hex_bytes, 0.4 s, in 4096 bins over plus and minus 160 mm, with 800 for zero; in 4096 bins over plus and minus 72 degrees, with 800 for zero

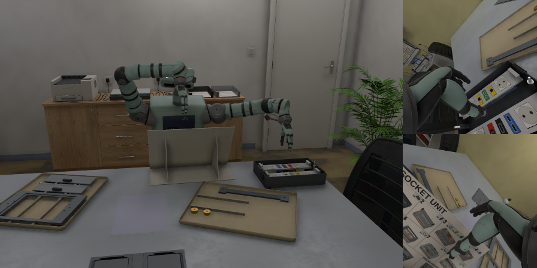R -85 393 1587, 0 100 0, 14 0 -99, 81, tips 13 -10 103, 18 89 104, 3 90 105. L 410 568 1537, -1 100 0, -26 0 96, 44, tips 13 -1 104, 13 -77 105, 5 -37 62. Base. Camera 742, 0 31 95, 100 0 0

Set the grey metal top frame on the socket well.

7FF7FC7FE800800800000800800800800800800800800800987BA94388027F16E0771800800800800800800800800800800800800
